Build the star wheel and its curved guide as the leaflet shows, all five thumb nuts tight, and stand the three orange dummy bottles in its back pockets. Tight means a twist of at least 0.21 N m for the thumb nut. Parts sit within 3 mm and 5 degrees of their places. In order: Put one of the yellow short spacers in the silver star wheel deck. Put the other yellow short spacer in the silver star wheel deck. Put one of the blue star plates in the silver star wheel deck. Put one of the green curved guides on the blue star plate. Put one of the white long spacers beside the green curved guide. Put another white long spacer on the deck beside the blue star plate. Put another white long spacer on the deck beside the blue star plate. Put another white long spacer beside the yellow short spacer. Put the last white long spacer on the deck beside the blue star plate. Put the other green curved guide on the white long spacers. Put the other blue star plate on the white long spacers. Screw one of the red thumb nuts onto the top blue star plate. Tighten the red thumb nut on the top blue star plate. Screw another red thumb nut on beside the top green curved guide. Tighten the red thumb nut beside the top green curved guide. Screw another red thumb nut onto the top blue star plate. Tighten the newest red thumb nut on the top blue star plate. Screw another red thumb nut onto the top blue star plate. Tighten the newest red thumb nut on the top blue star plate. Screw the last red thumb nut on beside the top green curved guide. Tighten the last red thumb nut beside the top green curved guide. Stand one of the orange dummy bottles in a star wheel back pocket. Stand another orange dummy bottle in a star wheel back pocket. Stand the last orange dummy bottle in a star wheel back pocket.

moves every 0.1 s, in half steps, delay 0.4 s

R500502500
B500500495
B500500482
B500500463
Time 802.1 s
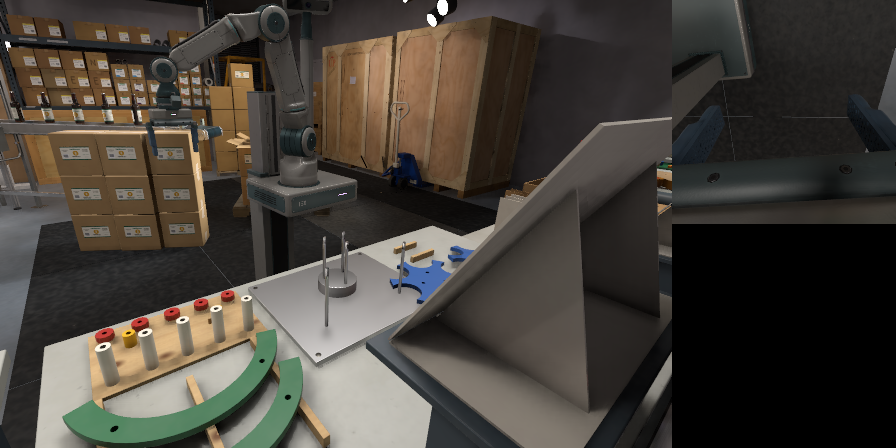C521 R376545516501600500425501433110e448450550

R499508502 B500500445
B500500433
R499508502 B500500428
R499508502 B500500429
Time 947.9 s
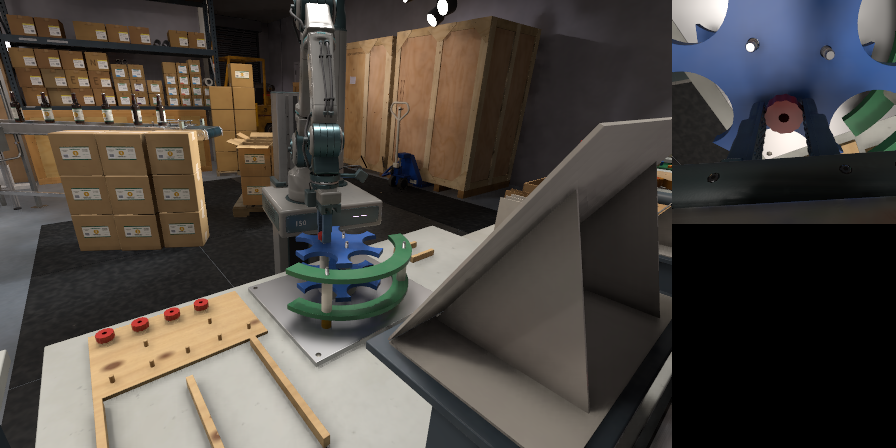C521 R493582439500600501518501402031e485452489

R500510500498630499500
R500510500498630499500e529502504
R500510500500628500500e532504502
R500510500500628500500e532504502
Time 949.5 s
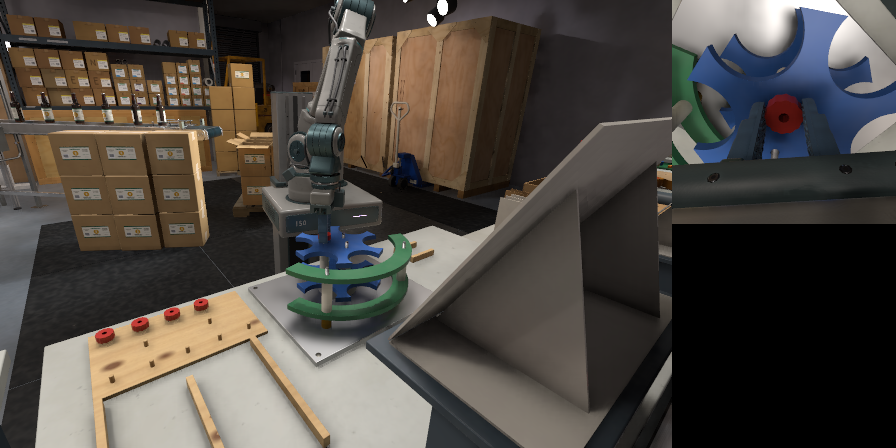C521 R493583439500600501527499596031e508456492

R499510502500532500500
hold
hold
R500502500500500500500
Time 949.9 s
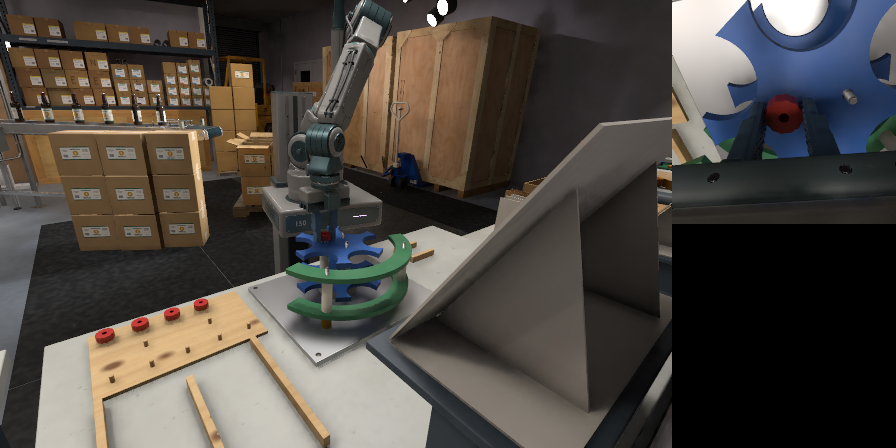C521 R493583439500600500590500543031e519460492

hold
hold
hold
R499506502500498500515
R501510503500488500512
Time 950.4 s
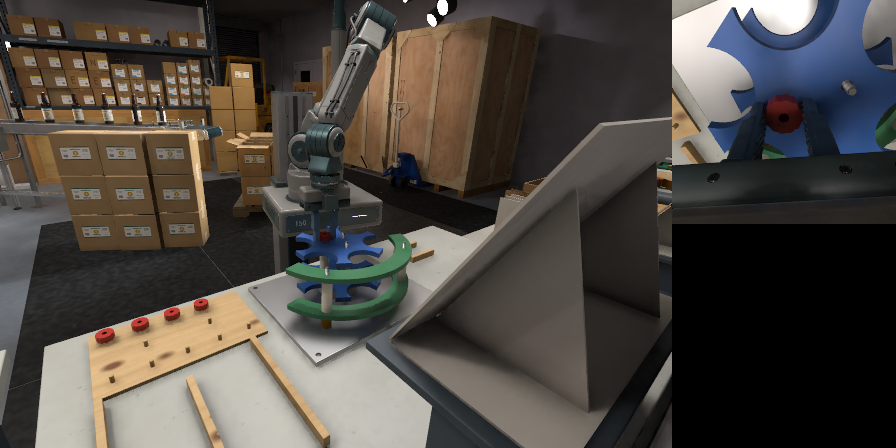C521 R493583439500600500593500537031e521461493

R501512503500450500500
R499512502500408500500
R497508501500386500500
R498506499500382500500
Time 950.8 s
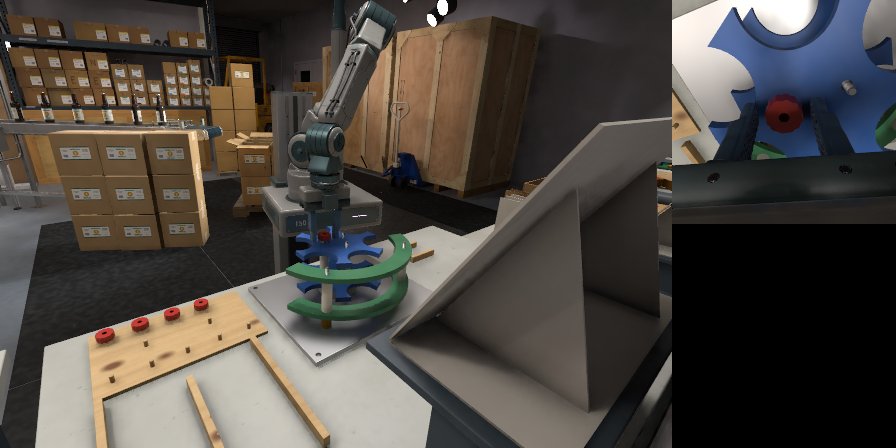C521 R493582439500600500592500538045e521461493

R501506498500382500500
R501508498500380500500
R500508500500380500500
R500508500500382500500
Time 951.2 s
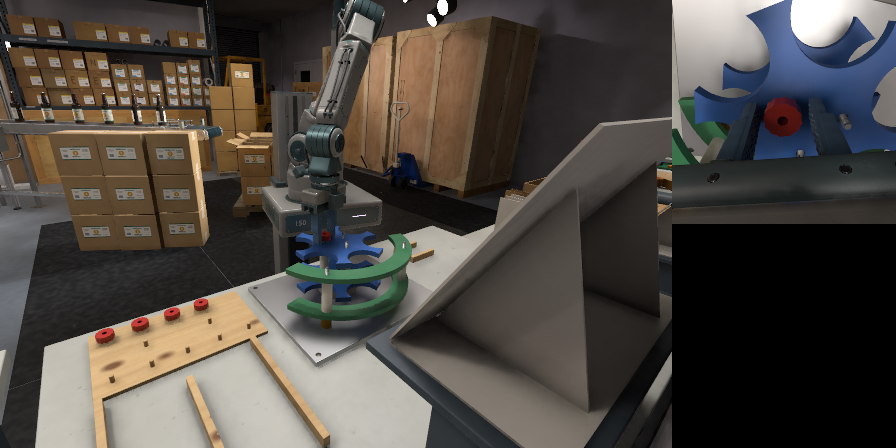C521 R493583439500600500553500585043e514458492

R500506500500382500500
R498508499500382500500
R498508499500382500500
R500508500500382500500
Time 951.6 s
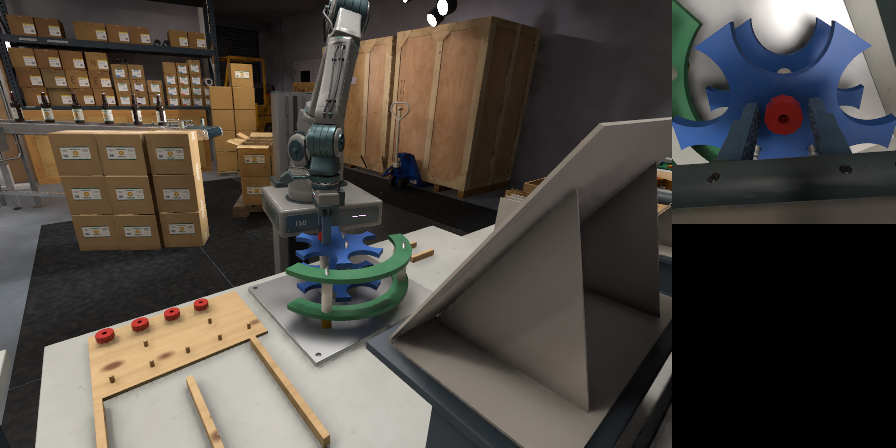C521 R493583439500600500472500596043e505455491

R500506500500382500500
R500508500500382500500
R500508500500380500500
R500508500500380500500
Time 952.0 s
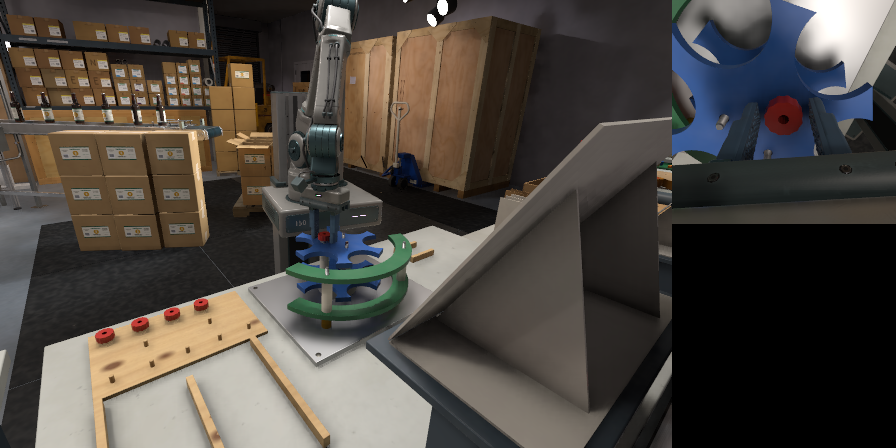C521 R493583439500600501410500544043e498453490

R500508500500382500500
R500508500499382502500
R500508500499382502500
R499508502500382500500
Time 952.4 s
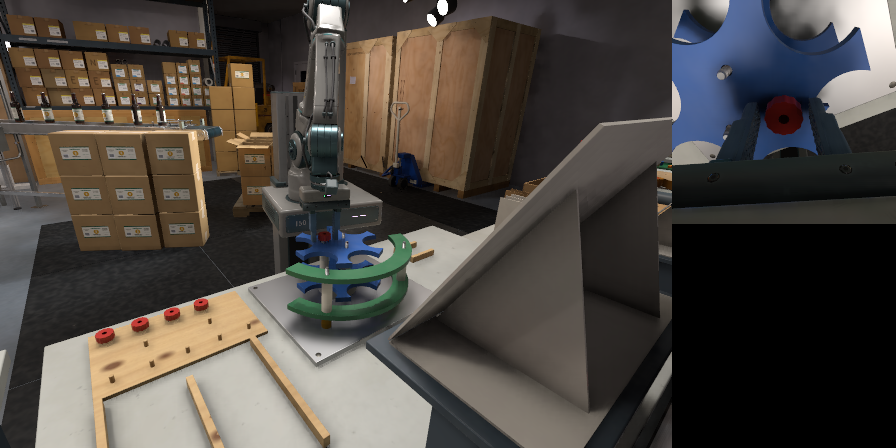C521 R493583439500600501407501463043e492453489

R497508501500382500500
R498508499500380500500
R500508500500380500500
R500508500500382500500e486500496
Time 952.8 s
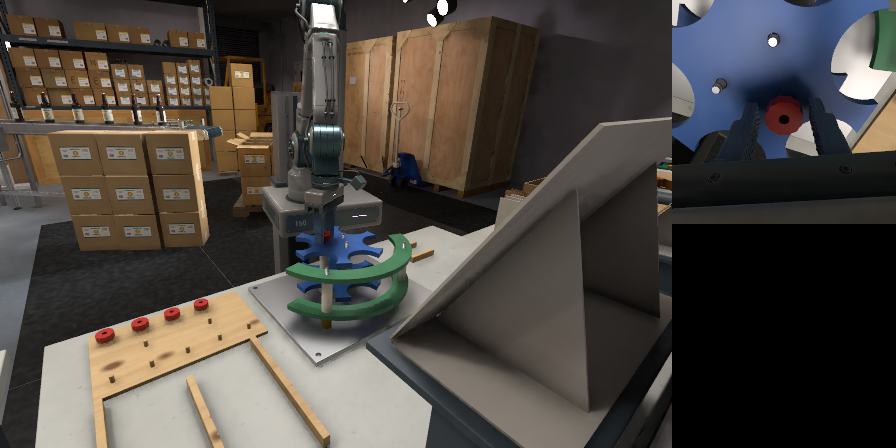C521 R493583439500600501465500406043e488452489

R500508500500382500500
R502508501500388500460
R500508500500426500460
R498508499500474500468
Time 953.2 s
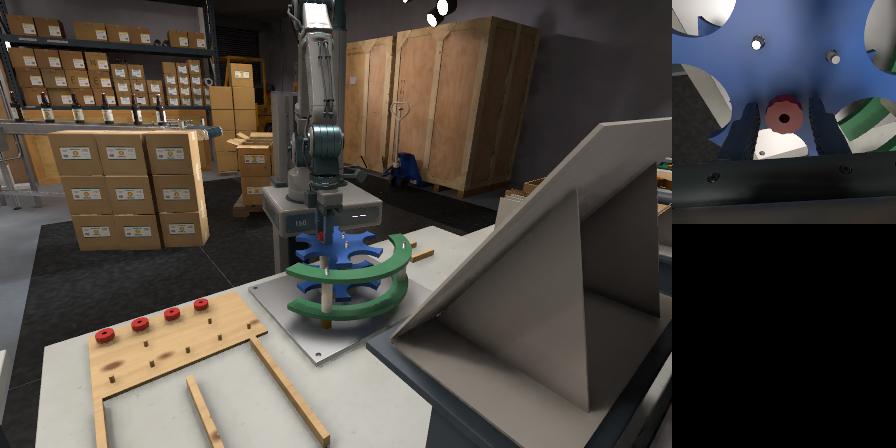C521 R493583439500600501546500411043e483452488

R498508499500542500500
R498508499500596500500
R500508500500624500500
R500508500500630500500
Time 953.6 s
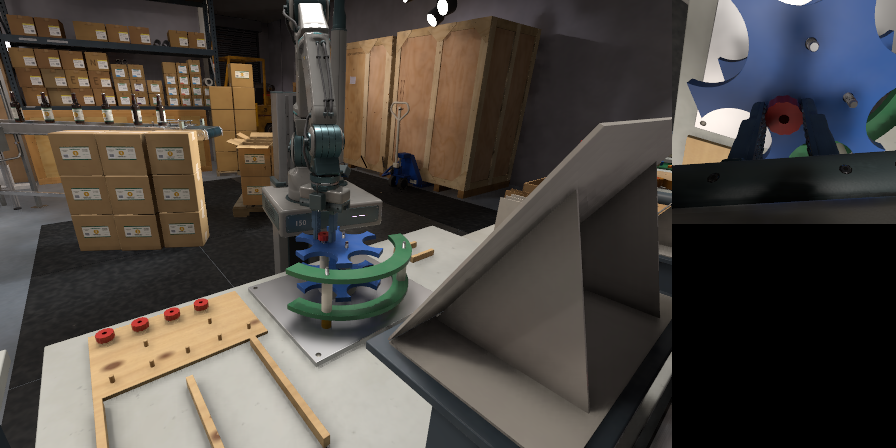C521 R493583439500600501590500456030e481452487

R500508500500630500500
R500508500500628500500
R500508500500628500500
R500508500500628500500
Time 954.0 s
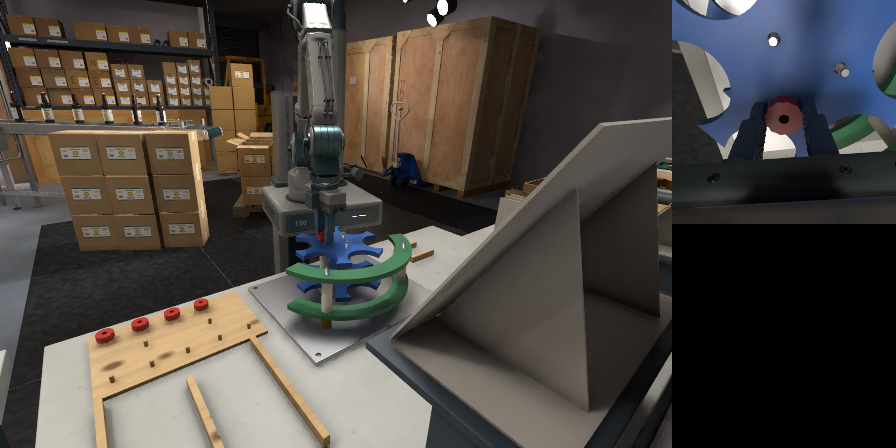C521 R493583439500600501546501411030e483452488

R500508500498628499500
R500508500498628499500
R500508500500628500500e530502506
R499508502500628500500e533504505
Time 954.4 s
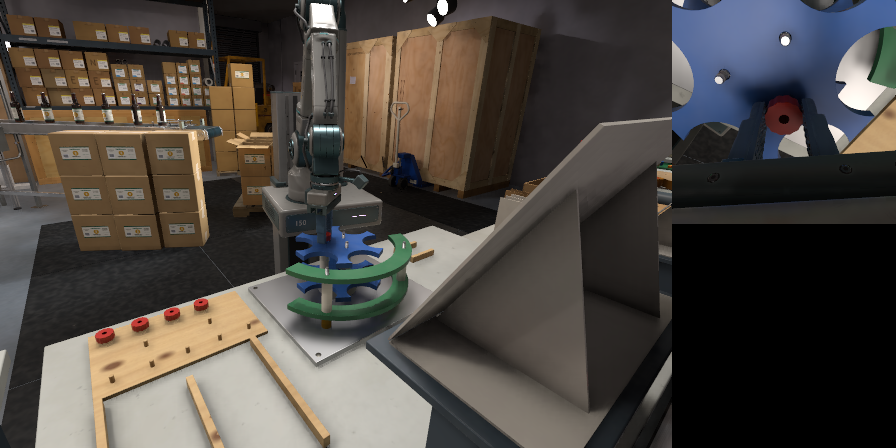C521 R493583439500600501458501409030e487452488

R499508502500628500500e530504506
R499508502501628498500e529504504
R499508502501628498500
R499508502500628500500
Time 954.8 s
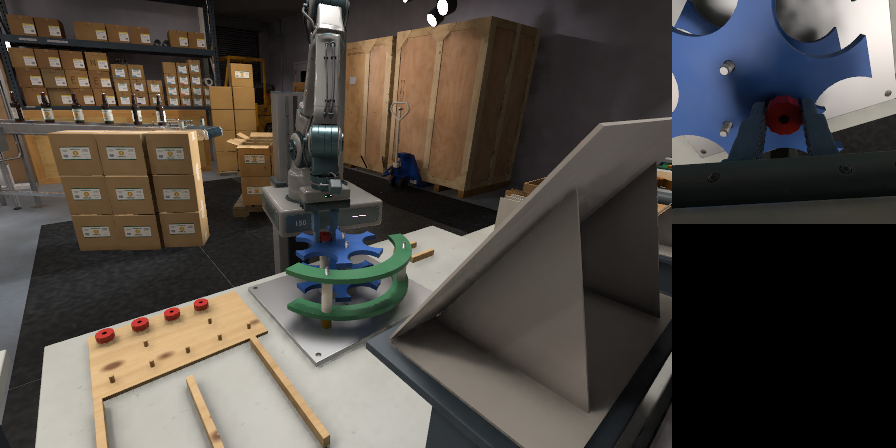C521 R493583439500600501403500476030e492453489

R499508502500628500500
R499508502500628500500
R499508502500628500500
R499508502500628500500
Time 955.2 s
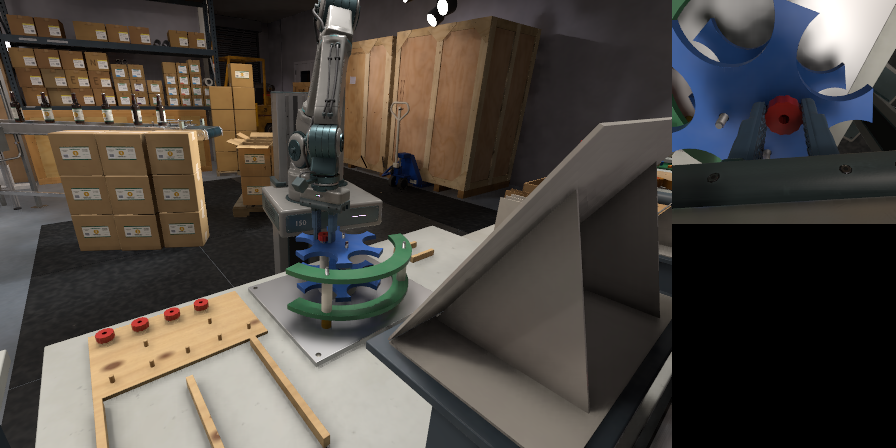C521 R493583439500600501420500560030e499454490

R501508503500630500500
R501508503500628500500
R501508503500628500500
R501508503500620500500
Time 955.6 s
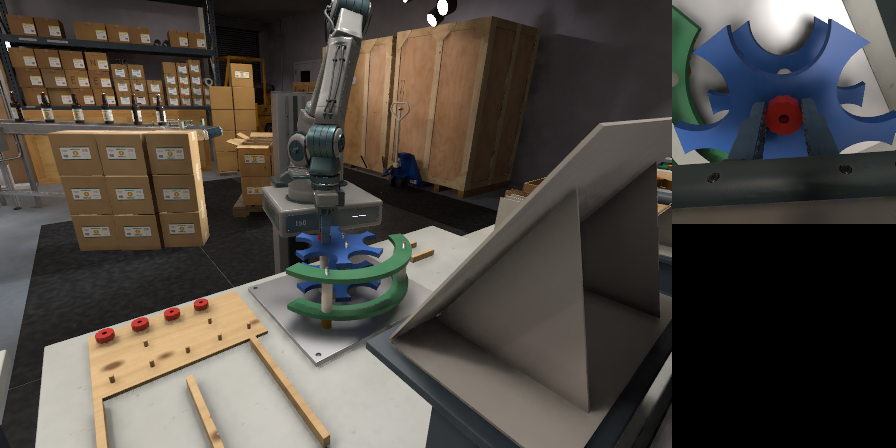C521 R493583439500600500498500600030e506455491

R501508503500578500500e542520503
R499508502500532500500
hold
hold
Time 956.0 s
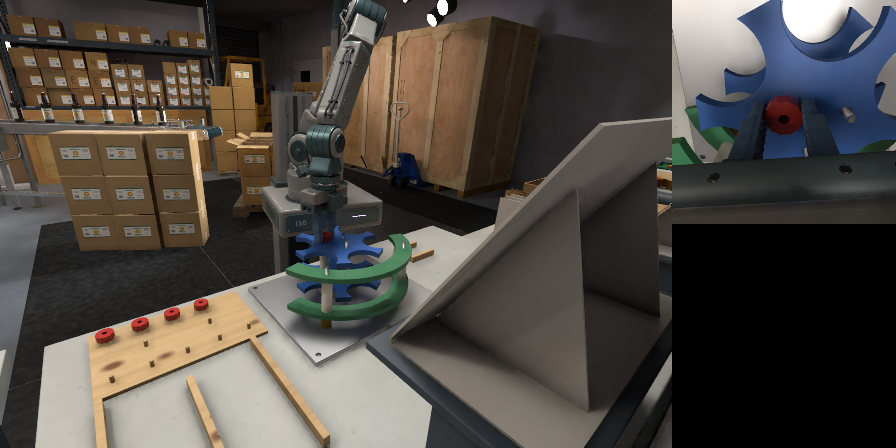C521 R493583439500600500577500564030e515458492

R501508503500496500515
R501508503500488500513
R499508502500446500500
R498508499500402500500
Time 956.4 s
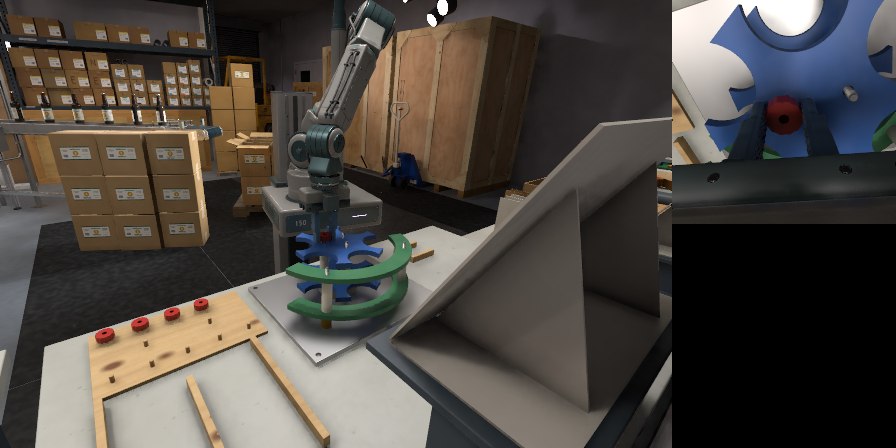C521 R493583439500600500590500544030e520461492

R498508499500378500500
R500508500500372500500
R500508500500372500500
R501506498500372500500
